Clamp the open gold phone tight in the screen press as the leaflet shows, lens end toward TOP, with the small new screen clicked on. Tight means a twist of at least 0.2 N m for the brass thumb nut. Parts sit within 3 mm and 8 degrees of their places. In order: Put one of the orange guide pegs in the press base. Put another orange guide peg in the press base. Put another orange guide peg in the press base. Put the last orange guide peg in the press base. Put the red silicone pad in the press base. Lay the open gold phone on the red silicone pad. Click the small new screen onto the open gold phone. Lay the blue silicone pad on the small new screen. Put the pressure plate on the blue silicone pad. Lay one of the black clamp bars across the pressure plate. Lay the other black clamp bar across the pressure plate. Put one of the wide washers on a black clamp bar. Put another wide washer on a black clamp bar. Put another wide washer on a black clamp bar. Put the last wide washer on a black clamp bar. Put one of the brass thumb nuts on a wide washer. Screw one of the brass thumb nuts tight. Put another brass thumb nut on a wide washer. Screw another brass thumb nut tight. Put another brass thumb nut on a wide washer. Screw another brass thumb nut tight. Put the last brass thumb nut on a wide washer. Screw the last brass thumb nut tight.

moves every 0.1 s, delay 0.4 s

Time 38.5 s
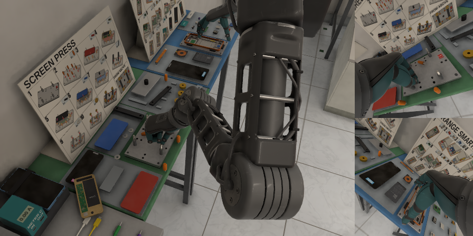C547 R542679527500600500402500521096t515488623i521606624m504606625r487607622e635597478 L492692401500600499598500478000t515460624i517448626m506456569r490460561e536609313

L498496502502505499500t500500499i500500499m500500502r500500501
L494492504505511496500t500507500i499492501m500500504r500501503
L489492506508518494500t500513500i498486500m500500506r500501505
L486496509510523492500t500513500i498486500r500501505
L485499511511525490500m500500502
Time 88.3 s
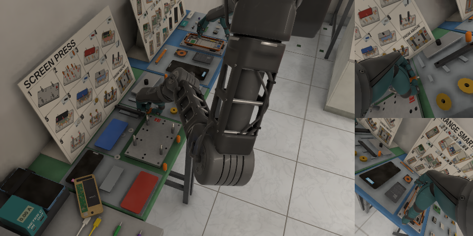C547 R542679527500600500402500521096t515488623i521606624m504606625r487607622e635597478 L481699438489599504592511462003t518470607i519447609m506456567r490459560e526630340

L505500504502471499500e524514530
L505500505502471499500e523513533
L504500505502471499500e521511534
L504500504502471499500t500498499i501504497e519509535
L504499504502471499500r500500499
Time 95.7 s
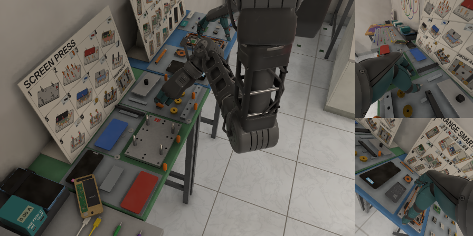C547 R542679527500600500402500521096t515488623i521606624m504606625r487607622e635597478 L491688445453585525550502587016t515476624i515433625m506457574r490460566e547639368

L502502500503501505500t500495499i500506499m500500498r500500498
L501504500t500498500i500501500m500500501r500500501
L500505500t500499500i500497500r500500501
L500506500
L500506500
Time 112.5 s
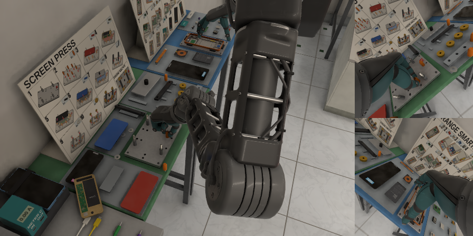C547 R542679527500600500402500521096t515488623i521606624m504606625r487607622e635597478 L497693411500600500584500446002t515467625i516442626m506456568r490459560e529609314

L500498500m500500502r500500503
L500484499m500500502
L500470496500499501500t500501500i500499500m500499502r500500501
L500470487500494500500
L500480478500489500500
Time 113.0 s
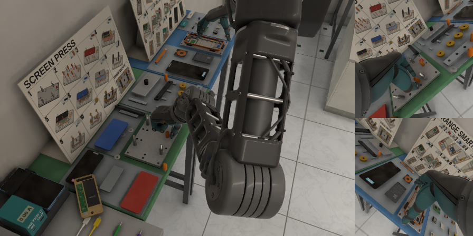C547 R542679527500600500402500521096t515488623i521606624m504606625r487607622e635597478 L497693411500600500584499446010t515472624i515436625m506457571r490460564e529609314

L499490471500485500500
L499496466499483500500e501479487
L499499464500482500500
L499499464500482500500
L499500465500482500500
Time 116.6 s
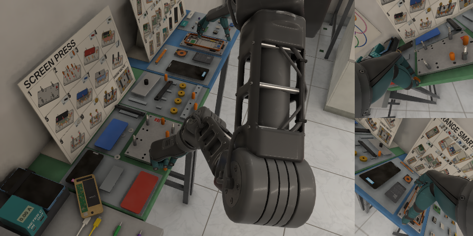C547 R542679527500600500402500521096t515488623i521606624m504606625r487607622e635597478 L496695381500600499600500495001t515465625i516442626m506456572r490460563e533596305

L500484501
L499471504
L498466514
L496469526
L496472535e498521510
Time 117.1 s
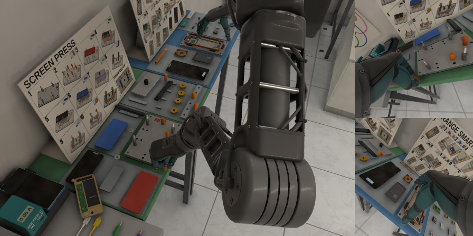C547 R542679527500600500402500521096t515488623i521606624m504606625r487607622e635597478 L496694381500600499600500495001t515465625i516442625m507456568r490459560e533596305

L495476537
L495489532
L497506524
L499526513501500500500
L500537505
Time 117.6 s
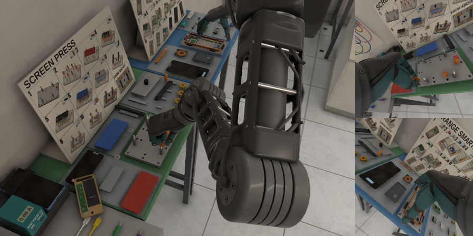C547 R542679527500600500402500521096t515488623i521606624m504606625r487607622e635597478 L495678392500600499600500495001t515465625i516442625m507456568r490459560e532596306

L500532500
L500518500
L500507500
hold
L500501500
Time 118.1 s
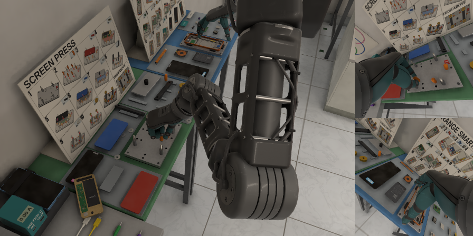C547 R542679527500600500402500521096t515488623i521606624m504606625r487607622e635597478 L493687401500600500600500496001t515465625i516442625m507456568r490459560e534609314

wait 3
L500501499
L500502499
L500505499
L500506500
hold
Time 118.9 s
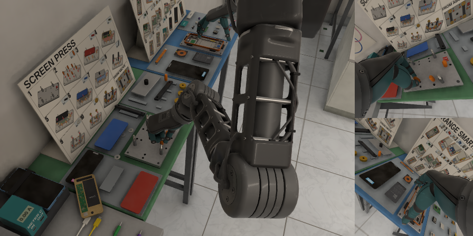C547 R542679527500600500402500521096t515488623i521606624m504606625r487607622e635597478 L493690401500600500600500495001t515465625i516442625m507456568r490459560e535611315

hold
hold
L500503500
L500505500t500496499i500503499
Lt500499500i500501500
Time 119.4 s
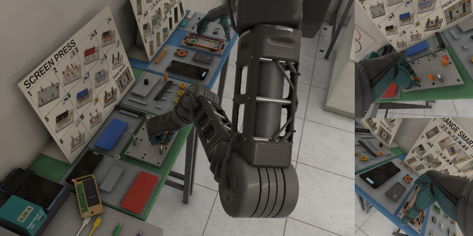C547 R542679527500600500402500521096t515488623i521606624m504606625r487607622e635597478 L493692400500600500600500495001t515465625i516442625m507456568r490459560e535611315

Lt500501500i500499500
Lt500503500i500497500
Lt500505500i499495500
hold
Li499498500m500500502r500500502
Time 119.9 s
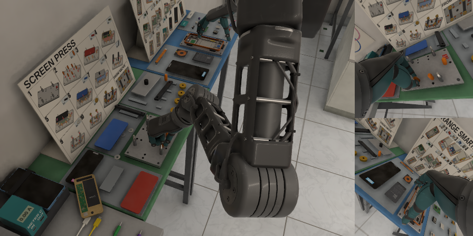C547 R542679527500600500402500521096t515488623i521606624m504606625r487607622e635597478 L493693400500600500600500496001t515465625i516442625m507456568r490459560e535612316

Li500499500m500501504r500501504
L500497500r500501505
L501483501m500501503
L503469505500501500500t500502500i500498500m500500502e495493495
L511471517500506500500m500500502r500500501e496500501
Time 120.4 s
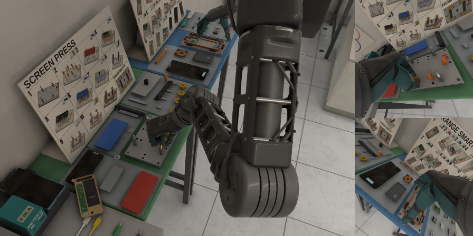C547 R542679527500600500402500521096t515488623i521606624m504606625r487607622e635597478 L493693400500600500600500495009t515470625i515437626m507456568r490459561e535612316

L519483530500511500500e501511510
L527494540500514500500m499499502e506521518
L530499544500516500500e507525524
L530501546500516500500e507525526
L530501546500516500500e506524528
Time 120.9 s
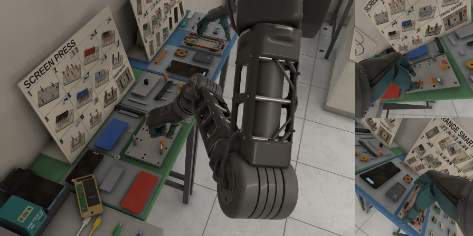C547 R542679527500600500402500521096t515488623i521606624m504606625r487607622e635597478 L495684403500600500600500492010t515472625i515435626m507457573r490460565e534610314

L531501546500516500500
L530502544500516500500
L526505539500514499500
L521508531500511499500
L512507518501507500500
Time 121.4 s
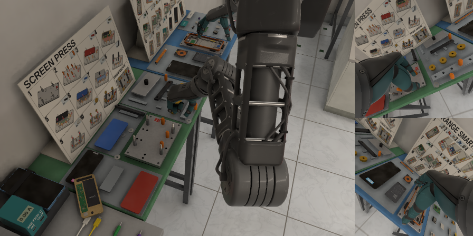C547 R542679527500600500402500521096t515488623i521606624m504606625r487607622e635597478 L510683426500600499594500466012t515472625i515434626m506456574r490460566e537622326

L504505506
L500503500
hold
L500501500
hold
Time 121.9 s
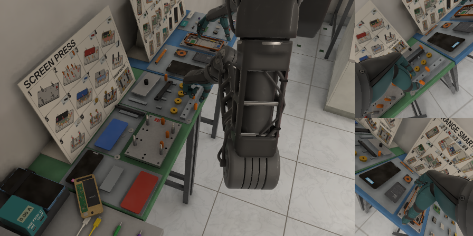C547 R542679528500600500402500521096t515488623i521606624m504606625r487607622e635597478 L521686443500600499584500446012t515472625i515434626m506456574r490460566e540631339

hold
hold
hold
L499508499
L499516499e496501501
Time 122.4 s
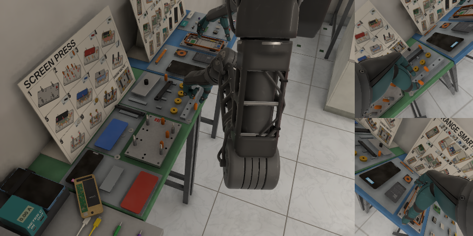C547 R542679527500600500402500521096t515488623i521606624m504606625r487607622e635597478 L521687443500600500584500446012t515472625i515434626m506456574r490460566e540631339

L499520499499500499500e496501502
L499516500e498501502
L500509500e500500501
hold
L500500500
Lt500494500i500505500
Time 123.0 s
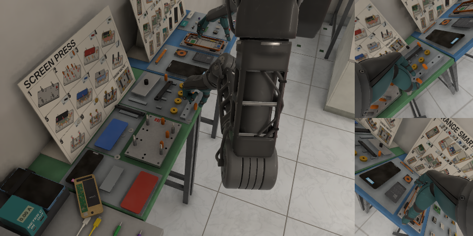C547 R542679527500600500402500521096t515488623i521606624m504606625r487607622e635597478 L521692443500600499584499446012t515472625i515434626m506456574r490460566e539631339

hold
Lt500494500i500506500
Lt500494500i500506500
Lt500495500i501506500
Lt500494500i501506500
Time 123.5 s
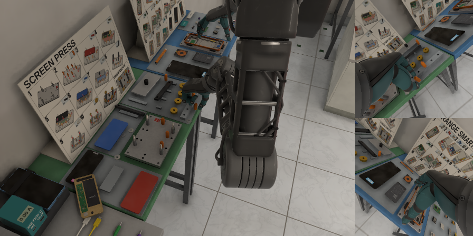C547 R542679527500600500402500521096t515488623i521606624m504606625r487607622e635597478 L521694443501600499584499446009t515470625i515436626m506456574r490460566e539631339

Lt501496498i501505498m500500499
Lt501494497i501506497m500500497r500500498
Lr500500497
Lm500500497
Lt500495499m500500497r500500497
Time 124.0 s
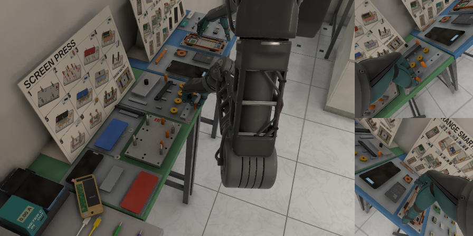C547 R542679527500600500402500521096t515488623i521606624m504606625r487607622e635597478 L521694443501600499584499446000t515464625i516442627m506456574r490460566e539631339

hold
Lm500500497r500499498
L499498500
L495487497
L488477493
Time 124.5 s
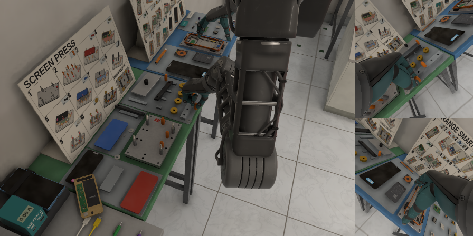C547 R542679527500600500402500521096t515488623i521606624m504606625r487607622e635597478 L521694443501600499584499446000t515464624i516442625m506456570r490460562e539631339

L473477483
L460483475
L452486470e472478472
L452487470e472475472
L452488470e474473473
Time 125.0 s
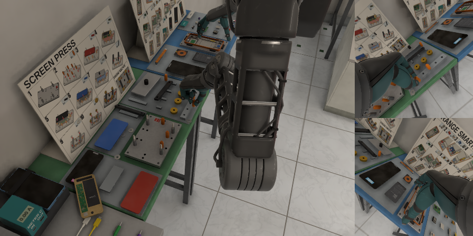C547 R542679527500600500402500521096t515488623i521606624m504606625r487607622e635597478 L518688441501600499584499446000t515464625i516442625m506456568r490459561e538630338

L453489471t501494498i500504499m500500499r500499499e477472475
L457493473500500501500e481474480
L464501478
L478517486
L489529494
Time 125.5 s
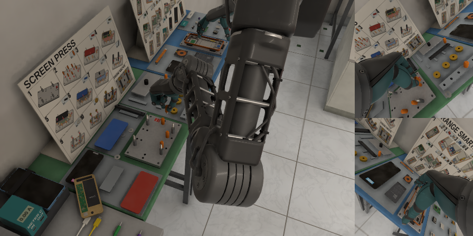C547 R542679527500600500402500521096t515488623i521606624m504606625r487607622e635597478 L494681426501600499584499446000t515464625i516442625m506456568r490459561e525619324

L498527499
L500516500
hold
L500502500
hold
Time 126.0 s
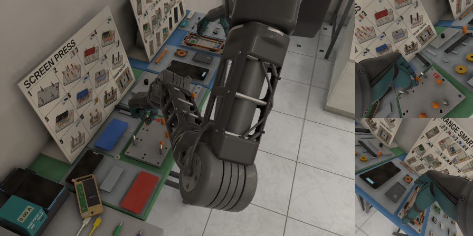C547 R542679527500600500402500521096t515488623i521606624m504606625r487607622e635597478 L481687418500600499584499446000t515463624i516442626m506456567r490458560e520612319

hold
hold
L500501499501499500500
L500503499
L500505499
L500506500
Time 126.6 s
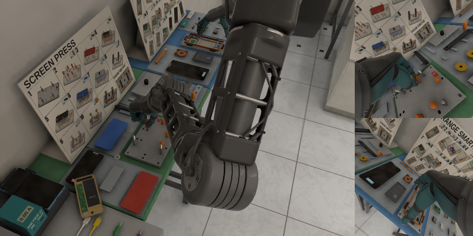C547 R542679527500600500402500521096t515488623i521606624m504606625r487607622e635597478 L481690418500600499584500446000t515463624i516442626m506456567r490458560e521613320

hold
hold
hold
L500502500
L500505500t501497499
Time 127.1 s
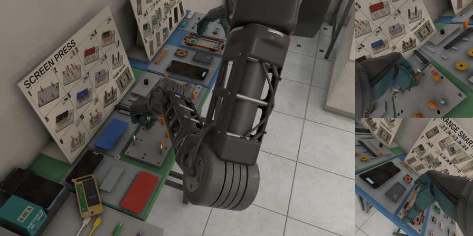C547 R542679527500600500402500521096t515488623i521606624m504606625r487607622e635597478 L481692417500600500584500447000t515463624i516442626m506456567r490458560e521614320

Lt500499500i500502500
Lt500501500i500499500
Lt500503500i500496500
Lt500505500i499495500
Lt500504500i499495500
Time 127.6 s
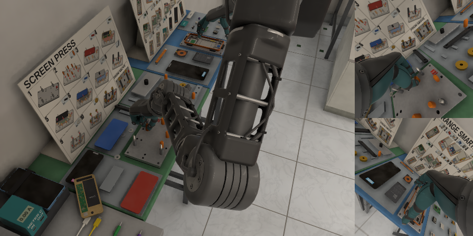C547 R542679527500600500402500521096t515488623i521606624m504606625r487607622e635597478 L481693417500600500584500447000t515464624i516442626m506456567r490458560e522614320

Lt500503500m500500502r500501502
Li500499500m500501504r500501504
L500497500t500501500m500501505r500501505
L500479501m500501504r500501504
L502462503t500503500i500498499m500500502
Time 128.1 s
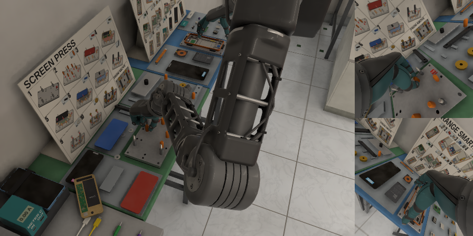C547 R542679527500600500402500521096t515488623i521606624m504606625r487607622e635597478 L481693417500600500584500447007t515469624i515437626m506456567r490458560e522614321

L510463510m500500502e495496498
L521478519
L531493530
L537502536
L539507539
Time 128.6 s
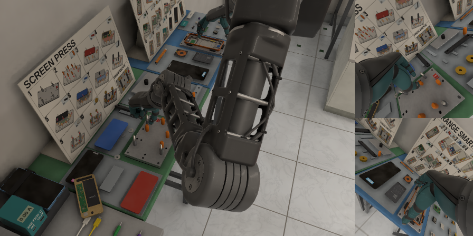C547 R542679527500600500402500521096t515488623i521606624m504606625r487607622e635597478 L481683418500600500585500447010t515471624i515435625m506457573r490460565e521612319

L539507539e516529535
L539507538
L539507538
L540507538
L537506536
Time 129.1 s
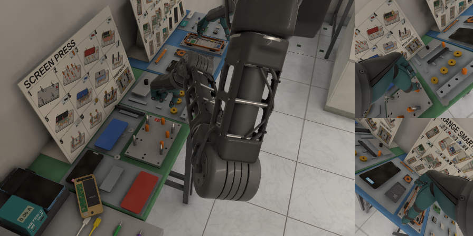C547 R542679527500600500402500521096t515488623i521606624m504606625r487607622e635597478 L498682435500600500585500447012t515472624i515434625m506457574r490460566e526623329

L526505526
L514503514e504506515
L505501504e498502506
L501500501e498500501
L500500500500501499500
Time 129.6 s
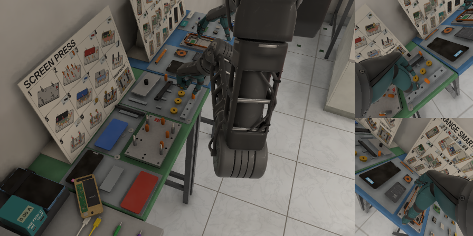C547 R542679527500600500402500521096t515488623i521606624m504606625r487607622e635597478 L518685454500600500585500447012t515472624i515434625m506457574r490460566e536634347

hold
L499500500
L500500500
hold
hold
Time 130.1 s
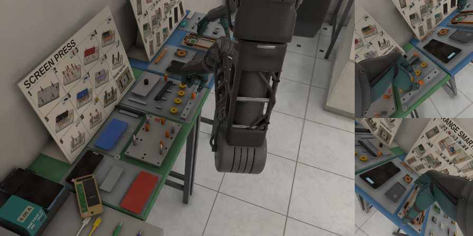C547 R542679527500600500402500521096t515488623i521606624m504606625r487607622e635597478 L520686456500600500584499446012t515472624i515434625m506457574r490460566e537636351

L499508500
L499517500
L499519500
L500516500500499500500
L500509500
hold
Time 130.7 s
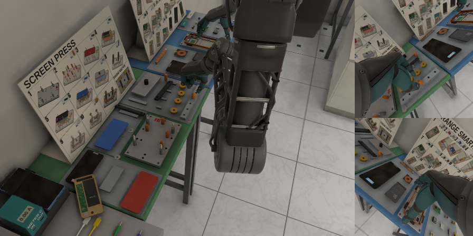C547 R542679527500600500402500521096t515488623i521606624m504606625r487607622e635597478 L519688456500600499584499446012t515472624i515434625m506457574r490460566e537636351

hold
Lt501495500i500503500
hold
Lt500495500
Lt500496500i500503500
Lt500496500
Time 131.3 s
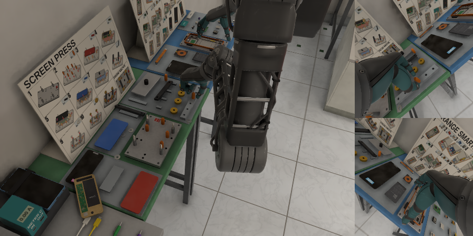C547 R542679527500600500402500521096t515488623i521606624m504606625r487607622e635597478 L519693456500600499584499447012t515472624i515434625m506457574r490460566e538636352

Lt500496500i500503500
Lt500496500i500503500
Lt500496500i500503500
Lt500499500i500501500
Lt500497499i500503499m500500498r500500499
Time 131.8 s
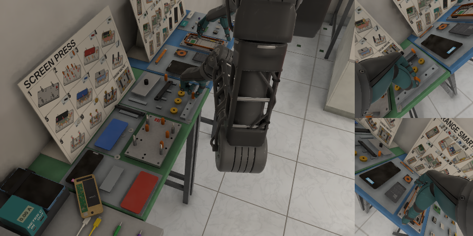C547 R542679527500600500402500521096t515488623i521606624m504606625r487607622e635597478 L519693456500600499585499447002t515465624i516438625m506457574r490460566e538636352

Lm500500497r500500497
Lt500495498i500505499m500500497
Lm500500497r500500497
Lm500500497r500499498
Li501504499
L500498499r500499499
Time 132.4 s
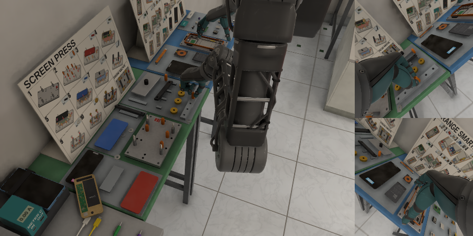C547 R542679527500600500402500521096t515488623i521606624m504606625r487607622e635597478 L519693456500600499585499447000t515463625i516440625m506457572r490460565e537636352

L499484498
L495470494
L485472484
L475485472e483488472
L467494463m500500499r500500499
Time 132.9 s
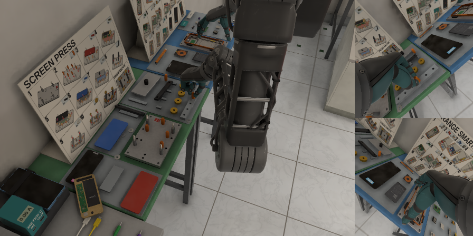C547 R542679527500600500402500521096t515488623i521606624m504606625r487607622e635597478 L519693456500600499584499447000t515463624i516440625m506457569r490459561e537636352

L464497459t501495499
L464498458i500505499
L464499459
L463499459e481468464
L463498459e481465466
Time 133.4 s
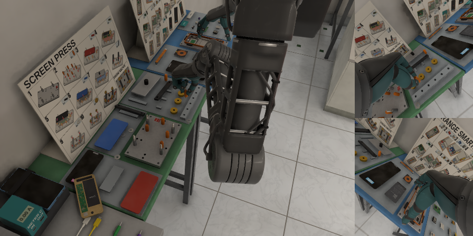C547 R542679527500600500402500521096t515488623i521606624m504606625r487607622e635597478 L510683446500600499585499447000t515463624i516440626m506457569r490459561e532631341

L463498458e484464468
L465499460e487465472
L468502464
L473507470
L485516482
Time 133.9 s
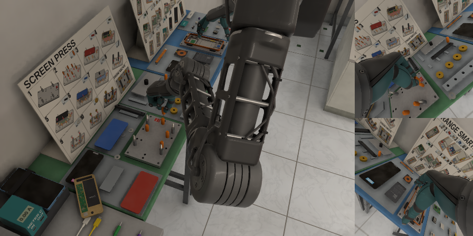C547 R542679527500600500402500521096t515488623i521606624m504606625r487607622e635597478 L492682424500600499584499446000t515463624i516440626m506457568r490459560e523616322

L494522493
L500519500
L500511500
hold
hold
